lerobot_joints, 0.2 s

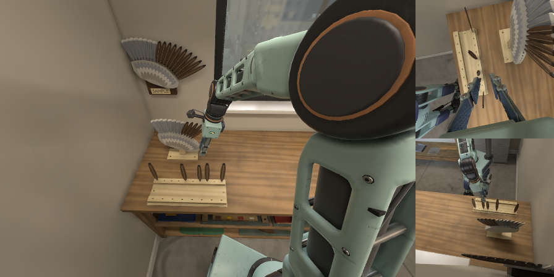R joints -41 19 -1 106 17 52 -87, 359 356 262, -7 23 -97, 89 45 4, 30. Torso joints 424. Base. Head 24 45. Camera -6 168 737, 65 29 -71, 41 -91 0
{"j1.pos": -40.7, "j2.pos": 18.6, "j3.pos": -1.0, "j4.pos": 105.7, "j5.pos": 16.7, "j6.pos": 51.6, "j7.pos": -87.4, "grip.pos": 22, "t1.pos": 424.0, "forward.pos": 0.0, "left.pos": 0.0, "turn_left.pos": 0.0, "pan.pos": 23.9, "tilt.pos": 44.9}

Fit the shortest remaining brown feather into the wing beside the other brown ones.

{"j1.pos": -47.5, "j2.pos": 19.4, "j3.pos": -2.4, "j4.pos": 107.2, "j5.pos": 9.4, "j6.pos": 50.9, "j7.pos": -74.2, "grip.pos": 22, "t1.pos": 423.9, "forward.pos": -0.1, "left.pos": 0.2, "turn_left.pos": 0.0, "pan.pos": 23.9, "tilt.pos": 44.9}
